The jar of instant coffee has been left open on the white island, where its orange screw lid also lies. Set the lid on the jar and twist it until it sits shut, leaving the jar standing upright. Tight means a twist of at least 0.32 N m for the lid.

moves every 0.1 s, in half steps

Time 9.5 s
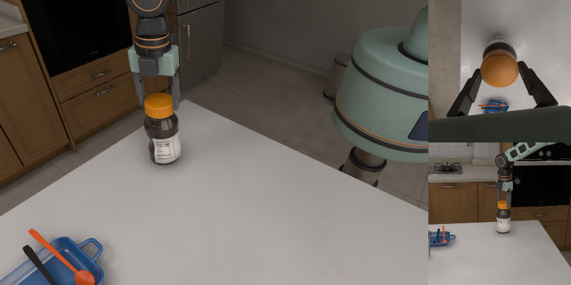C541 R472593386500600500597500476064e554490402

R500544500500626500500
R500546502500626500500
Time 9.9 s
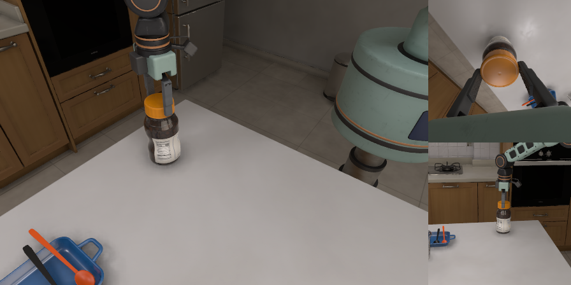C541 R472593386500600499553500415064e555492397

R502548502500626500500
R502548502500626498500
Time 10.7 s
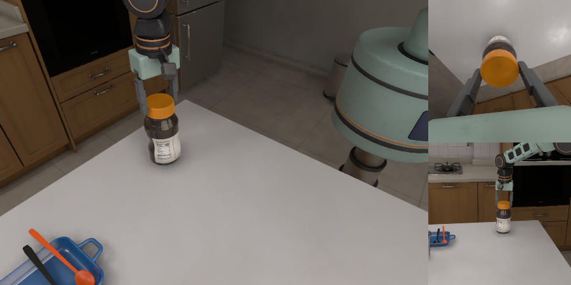C541 R472593386499600500418500443064e558496387

R502554500498626498500e501544466
R502554500498626498500e502544468
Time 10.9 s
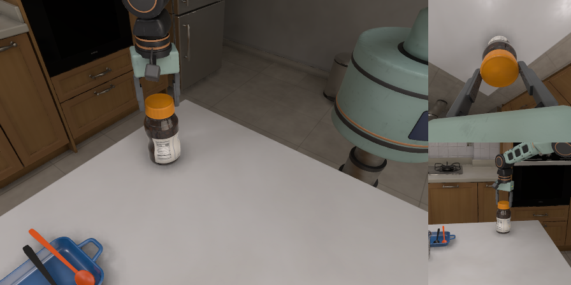C541 R472593386499600500402500478064e559498384

R502554500498624498500e502540474
R502554500500616498500
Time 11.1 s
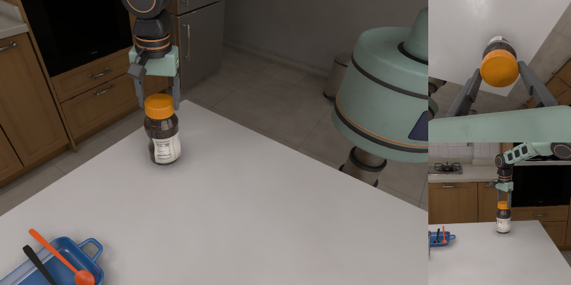C541 R472593386500600500401500516064e559500381

R502554502500602498500
R502554502500582498500
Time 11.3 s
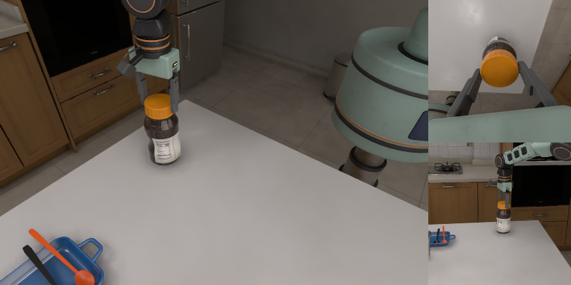C541 R472593386500600500410500543064e559501380

R502554502500566498500
R502554502500550500500
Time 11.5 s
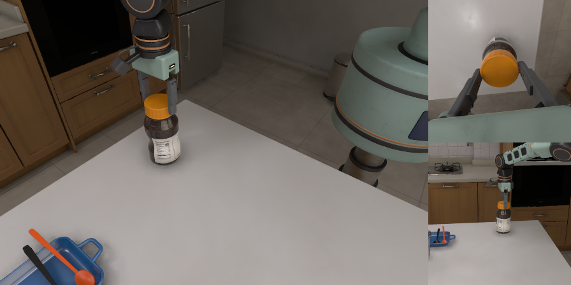C541 R472593386500600500419500558064e560502379

R502554500500538500500
hold
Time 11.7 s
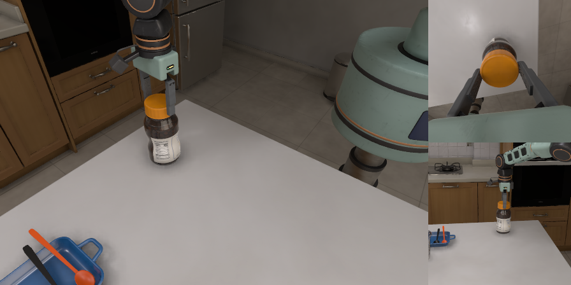C541 R472593386499600500425499566064e560502379

R502554500500512498500
hold
hold
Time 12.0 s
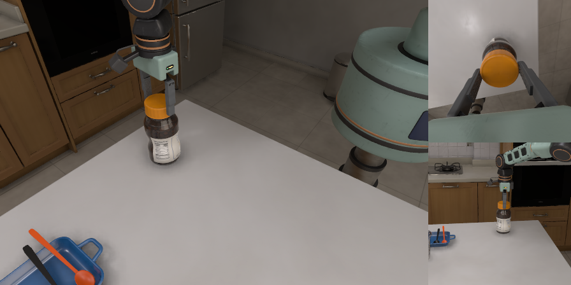C541 R472593386499600500426500567064e560502379

R502530500500504498500
R502508500500502498516
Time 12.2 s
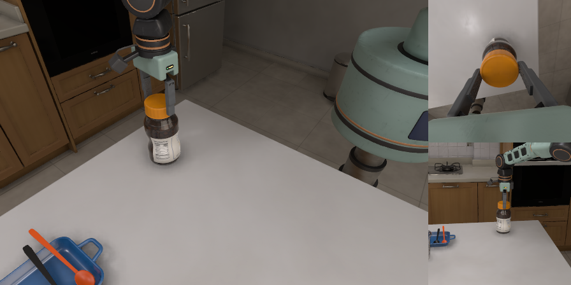C541 R472593386499600500425500567064e560502379

R502504500
R502502502
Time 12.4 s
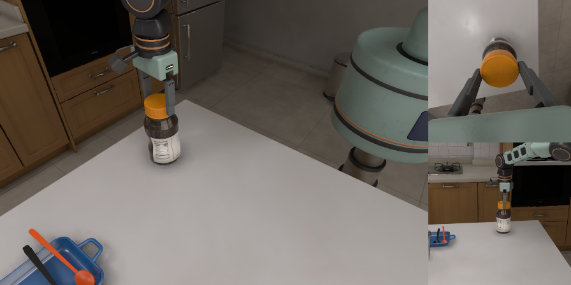C541 R472593386499600500426500567064e560501379

hold
hold
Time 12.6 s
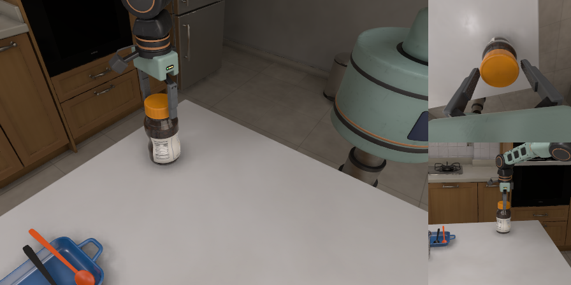C541 R472594387500600500426500567080e560501379

hold
R500498500
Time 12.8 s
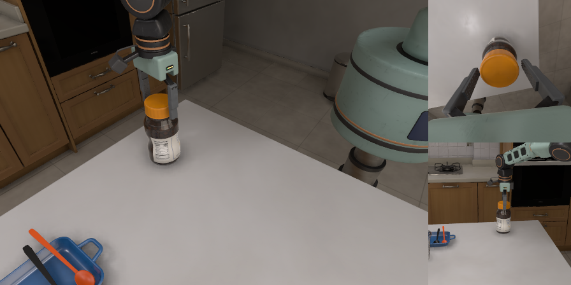C541 R472593387500600500426500567080e560501379

R500484500
R500466500
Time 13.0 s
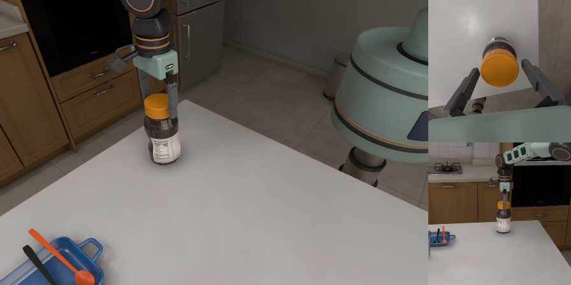C541 R472592387500600500426500567080e560501379

R500442500
R500424500
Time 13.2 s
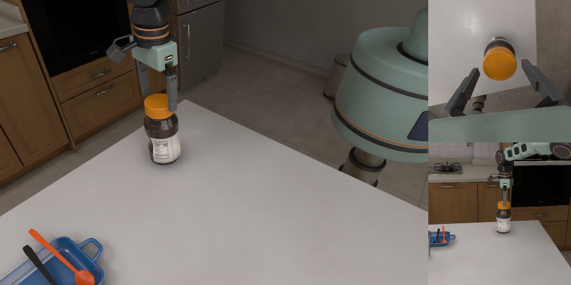C541 R472587386500600500426500567080e561499379

R500416500
R500420500
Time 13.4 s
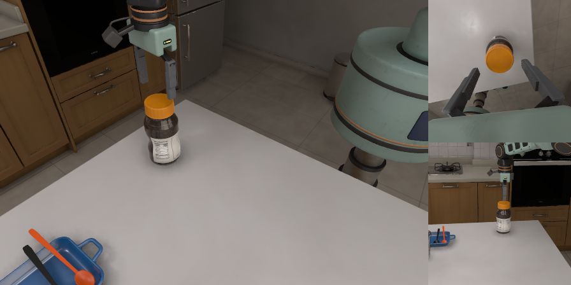C541 R472579386500600500426500567080e562495380

R502434500
R500452502
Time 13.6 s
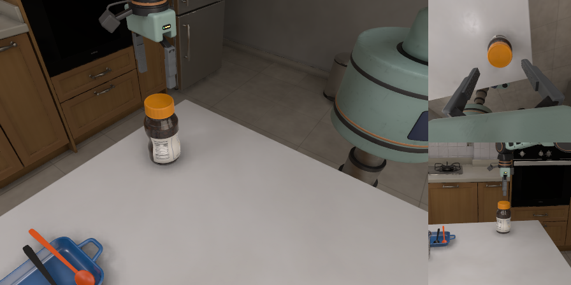C541 R472574386500600500426500567080e563492380

R500474502
hold
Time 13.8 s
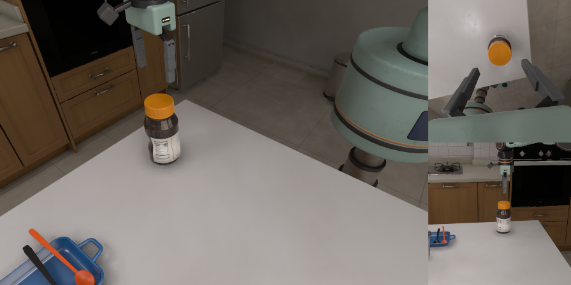C541 R472571387500600500426500567080e564491381

hold
hold
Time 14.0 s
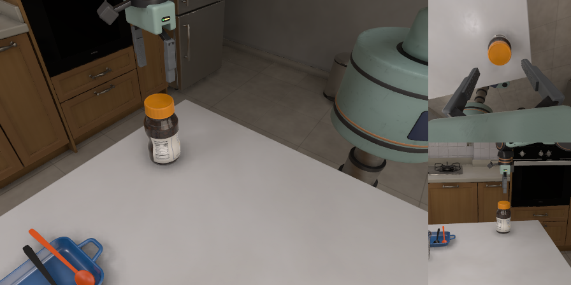C541 R472571387500600500426500567080e564491381

hold
hold
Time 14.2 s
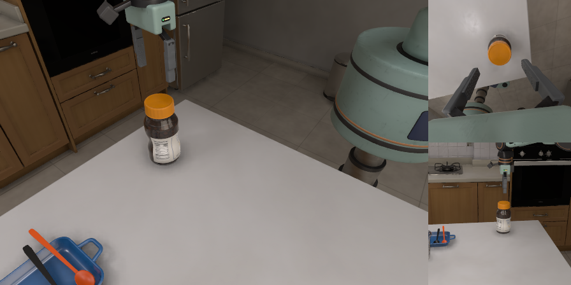C541 R472571387500600500426500567080e564491381

hold
hold
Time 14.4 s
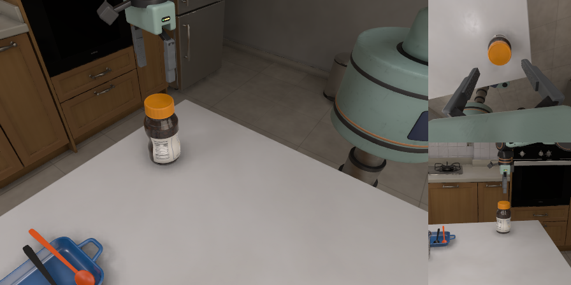C541 R472571387500600500426500567080e564491381

R500498500
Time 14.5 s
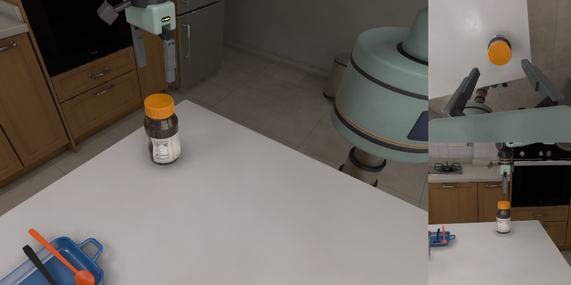C541 R472571387500600500426500567080e564491381

done
